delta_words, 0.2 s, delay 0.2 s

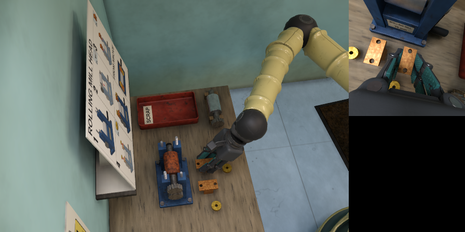R 64 1102 544, -50 86 -6, -11 1 99, 30. Camera 1143, -3 84 55, 100 4 0

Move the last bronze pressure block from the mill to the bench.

R down 3 tipaway 0 close 10
